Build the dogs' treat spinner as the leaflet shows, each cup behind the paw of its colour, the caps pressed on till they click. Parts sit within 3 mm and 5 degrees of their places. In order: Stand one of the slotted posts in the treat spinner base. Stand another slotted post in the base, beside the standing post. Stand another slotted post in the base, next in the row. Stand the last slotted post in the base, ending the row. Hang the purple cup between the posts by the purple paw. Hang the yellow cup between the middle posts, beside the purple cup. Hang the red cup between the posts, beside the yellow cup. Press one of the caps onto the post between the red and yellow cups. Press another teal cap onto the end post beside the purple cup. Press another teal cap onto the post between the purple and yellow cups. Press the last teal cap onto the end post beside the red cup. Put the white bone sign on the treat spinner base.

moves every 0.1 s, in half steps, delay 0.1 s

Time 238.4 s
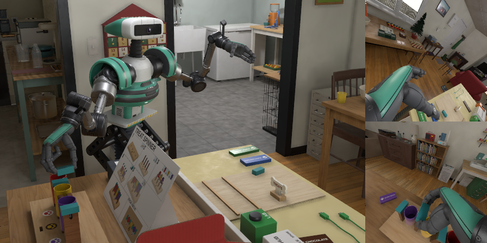C519 R408638541523590462415499447044t516512625i524571625m507571625r490543556l478542551e412640641 L575594767509538408402488485096t515512623i521394624m504394625r487393622l472396602e522643844

R498560494492522494500
R498554494495512497500
R501548492
R502532490
hold
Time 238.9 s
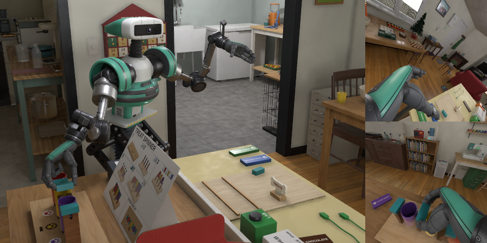C519 R407651541521587455409500458044t516512625i524571625m507571625r490543556l478542551e414649646 L575594767509538408402488485096t515512623i521394624m504394625r487393622l472396602e522643844

Rt504548483m498474488
hold
R502504493
R499510490503500503500
R498518489
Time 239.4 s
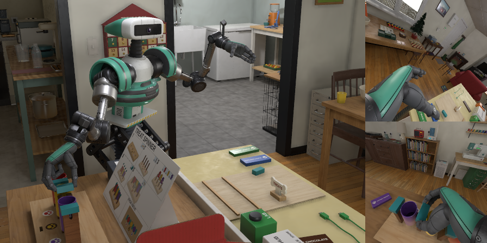C519 R407652542521587455409500458044t516512625i524572625m505571625r490543556l478542551e414650646 L575594767509538408402488485096t515512623i521394624m504394625r487393622l472396602e522643844

R501518489504500502500
R502518490t503548484
R504510486
R507508481501500502500
R509506477512500505500
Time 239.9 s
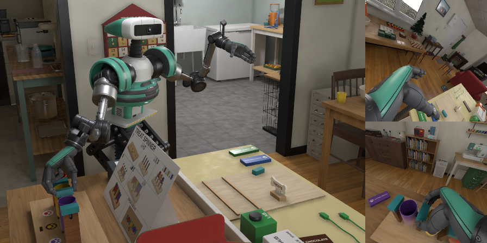C519 R406655541520588457409500458044t516512625i523572625m505571625r490543556l478542551e414649646 L575594767509538408402488485096t515512623i521394624m504394625r487393622l472396602e522643844

R507508478523500512500
R504508480526500512500
R504510486522500510500
R502512490514500507500t502548484
R502514490
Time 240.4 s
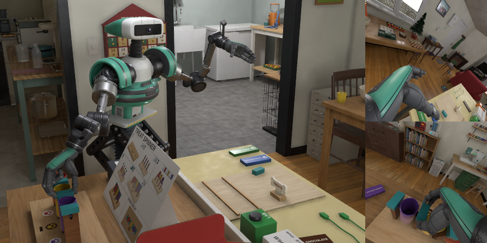C519 R407656539512595473409500458044t516512625i523572625m505571625r490543556l478542551e415639640 L575594767509538408402488485096t515512623i521394624m504394625r487393622l472396602e522643844

R501512489
hold
hold
hold
R504518486t504559474i497471489m500469483
R504524486t505561471i497469488m500468482
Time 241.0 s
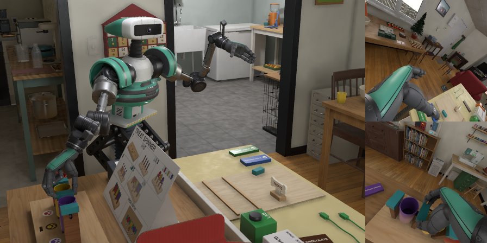C519 R407657540512596473409499458044t515512625i524571625m505571625r490543556l478542551e415638640 L575594767509538408402488485096t515512623i521394624m504394625r487393622l472396602e522643844

R505532485
R506540482t506562471m498468483 L502498487
R507544481
R507548481503498500500t507563470m497471486
R510548481
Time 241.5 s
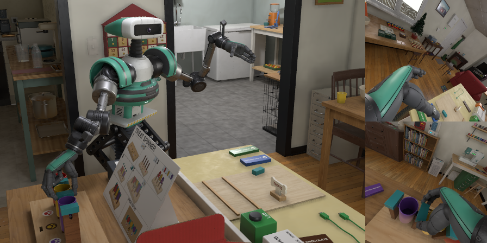C519 R406658540512595472409499459043t515511625i528569625m508570624r490543556l478542551e415638640 L575594768509538408402488485096t515512623i521394624m504394625r487393622l472396602e522643844

hold
hold
R508542482
R510534484
R508522485
R508512485
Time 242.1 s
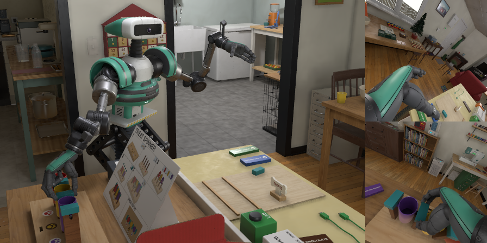C519 R406658540512595472409500459043t517511625i529569625m511569623r490543556l478542551e415639640 L575594768509538408402488485096t515512623i521394624m504394625r487393622l472396602e522643844

R508502488
R506494489
R505490490
R504490489
hold
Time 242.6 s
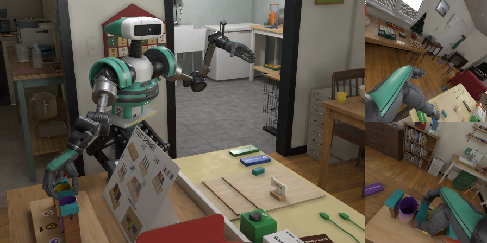C519 R407657540512596474409500458044t516510625i529569625m511569624r490543556l478542551e416639640 L575594767509538408402488485096t515512623i521394624m504394625r487393622l472396602e522643844

hold
hold
hold
hold
hold
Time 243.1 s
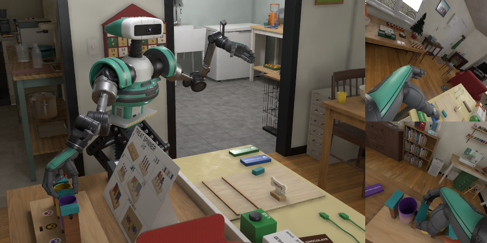C519 R407656540512596473409499459044t516510625i529569625m511569624r490543556l478542551e416638640 L575594767509538408402488485096t515512623i521394624m504394625r487393622l472396602e522643844

R505504488t505556479i492477492m494476490
R505510488t501523497i496491498m497491497
Rt500499500i501500500m501500500
Rt501498500i502501500m502500500
R505504488t501498500i502501500m502501500
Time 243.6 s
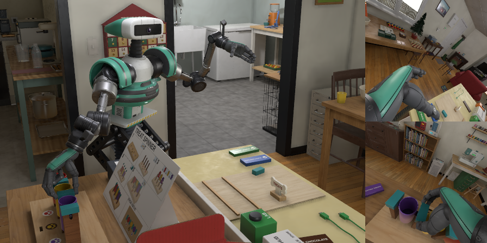C519 R407657540512596473409499458047t516508625i528570625m510570624r490543556l478542551e416639640 L575594767509538408402488485096t515512623i521394624m504394625r487393622l472396602e522643844

Rt500499500i501502500m501502500
Rt500498499i501505500m501505500r500500501l500500501
R504498489i498510500m499511500r500497503l500498503
R502482490t499496499i497514500m497515500r500498506l501497504
R502464493501498502500t499493500i497517500m496518501r500499504l500499503
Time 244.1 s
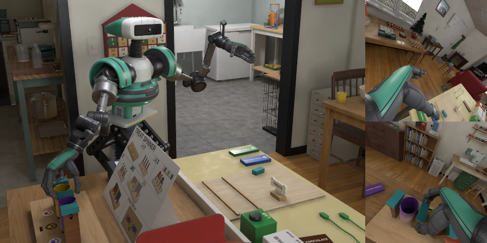C519 R407656540512596473409500458058t516505624i528578625m511579624r490541558l478541553e416638640 L575594767509538408402488485096t515512623i521394624m504394625r487393622l472396602e522643844

R506452500498488504500i497513500r500500503l500500502
R514448507497474508500i497507500r500500502l500500502
R524450516495466510500t500499500m499501500
R532448522494462511500t500501500m499500500r500500502
R542450527494462511500r500500502l501500502
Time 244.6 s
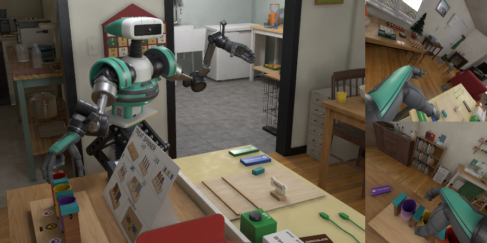C519 R410643544512595473419493442079t515499624i524593625m507594625r490541563l478540556e414641641 L575594767509538408402488485096t515512623i521394624m504394625r487393622l472396602e522643844

R547450530494462511500r500500502e484532519
R552450532492462509500r500500502
R553450534492460509500l500500502
R554450532495460510500
R554452532495460510500
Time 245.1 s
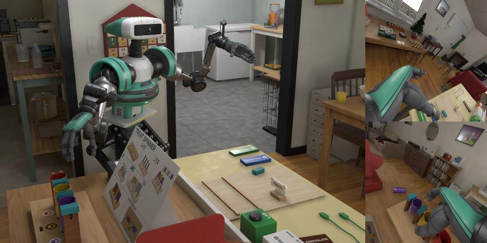C519 R422629553512595470444482419078t515500624i524593625m506594625r490541565l479540559e412647644 L575594767509538408402488485096t515512623i521394624m504394625r487393622l472396602e522643844

R554452532492462509500l500499500
R553454534492462509500
R547458530495464510500
R544462526494466508500
R535470520495470507500
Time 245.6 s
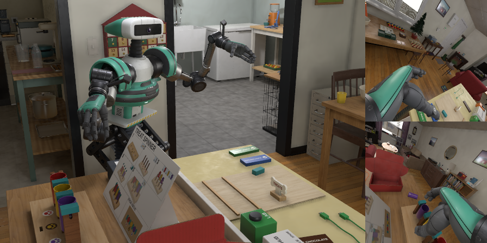C519 R435617563514594469475473407078t515500624i524593625m506594625r490541566l478539559e412647644 L575594767509538408402488485096t515512623i521394624m504394625r487393622l472396602e522643844

R527478513497476505500
R515488505498486504500
R506496498500494500500
hold
hold
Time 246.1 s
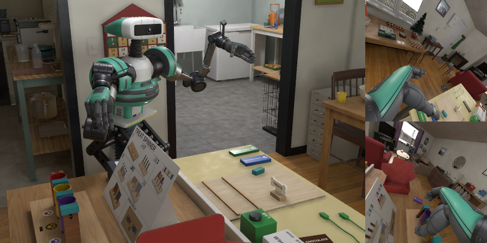C519 R440612566515594469490470405078t515500624i524593625m506594625r490541566l478539559e412646644 L575594767509538408402488485096t515512623i521394624m504394625r487393622l472396602e522643844

R500504494500500500500
hold
B502503497
B508512489
B517525477
B526538467
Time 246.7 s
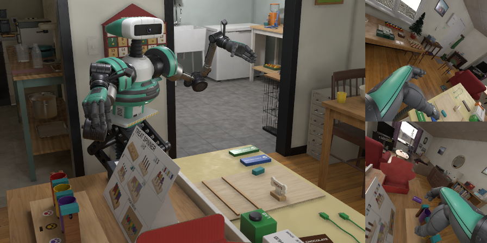C519 R437612567515594468488470405078t515500624i524593625m506594625r490541566l478539559e412646645 L577593765508538408402488487096t515512623i521394624m504394625r487393622l472396602e524643844

B531547461
B534551458
R505500496 B533549458
B528542463
B521531472
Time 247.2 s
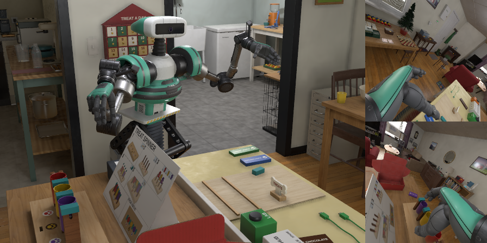C519 R438612580510594466475469408078t515500624i524593625m506594625r490541566l478539559e422646659 L605594756494538408401488501096t515512623i521394624m504394625r487393622l472396602e560643840

B513518483
hold
R491506492
hold
hold
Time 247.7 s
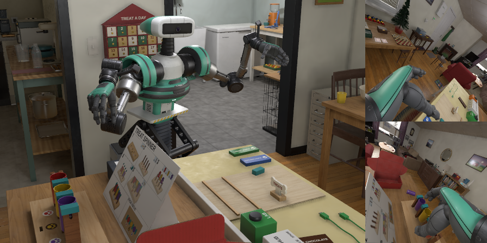C519 R437612582509594466471470409078t515500624i524593625m506594625r490541566l478539559e426646664 L610593751490538408401488506096t515512623i521394624m504394625r487393622l472396602e574643837

hold
hold
hold
hold
hold
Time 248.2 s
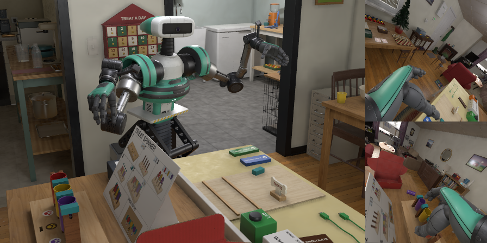C519 R437612583508594466471470409078t515500624i524593625m506594625r490541566l478539559e426646664 L611594751490538408401488505096t515512623i521394624m504394625r487393622l472396602e574643837

hold
R526504509498488504500 L502502493
R551506522497476508500
R572508531495466510500
R578506535495464510500
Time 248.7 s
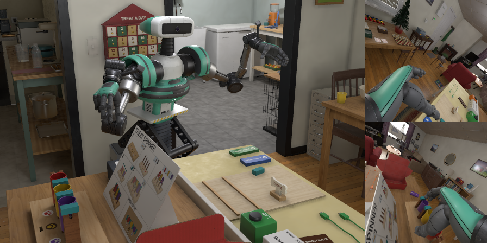C519 R443613586509593465482467407078t515500624i524593625m506594625r490541566l478539559e426647665 L611594751490538408401488505096t515512623i521394624m504394625r487393622l472396602e574643837

R584506539496462511500
R585508537496460511500
R585510537496460511500
R585512540495460512500
R585514540495460512500
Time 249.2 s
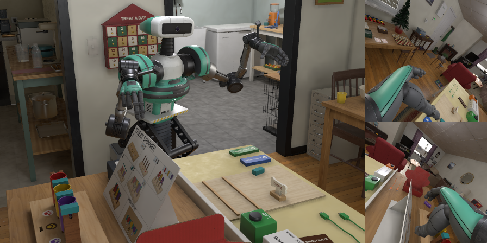C519 R465614597511593465517463409078t515500624i524593625m506594625r490541566l478539559e430652667 L611594751490538408401488505096t515512623i521394624m504394625r487393622l472396602e574643837

R587516539495460510500
R587518539495460510500
R586522542496460511500
R586524542495462512500
R585526540495462512500
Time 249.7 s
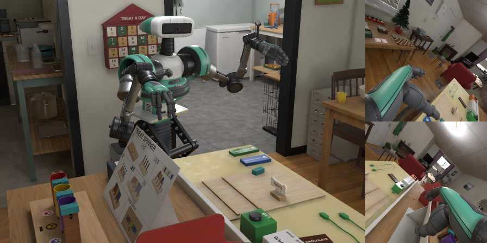C519 R487617609514592464551463423078t515500624i524593625m506594625r490541566l478539559e433655669 L611594751490538408401488505096t515512623i521394624m504394625r487393622l472396602e574643837

R587528539496460511500
R585532540496460511500
R585534540495460510500
R585538540495460510500
R587540539496460511500
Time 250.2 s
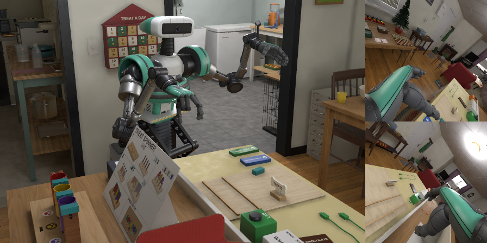C519 R509624620516592465578466447078t515500624i524593625m506594625r490541566l478539559e437657670 L611594751490538408401488505096t515512623i521394624m504394625r487393622l472396602e574643837

R585544537495462512500
R582548537495462512500
R584552539496460511500
R582556537496460511500
R581560536495462512500
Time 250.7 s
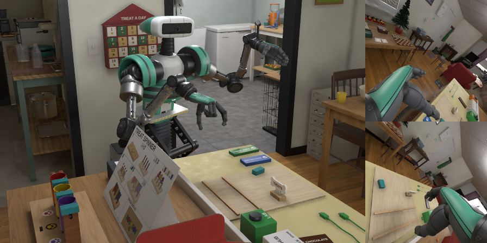C519 R530635631518593467594474478078t515500624i524593625m506594625r490541566l478539559e442657670 L611594751490538408401488505096t515512623i521394624m504394625r487393622l472396602e574643837

R578562535494462511500
R578566535496460511500
R578570535496460511500
R578572533495462512500
R576576532495462512500
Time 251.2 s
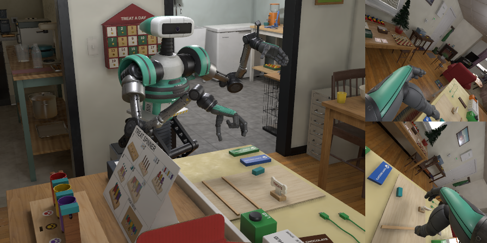C519 R550651641519593469598484513078t515500624i524593625m506594625r490541566l478539559e451657671 L611594751490538408401488505096t515512623i521394624m504394625r487393622l472396602e574643837

R574580531496460511500
R570584529496460511500
R568582526495462510500
R561578524495468510500
R551570519497472508500
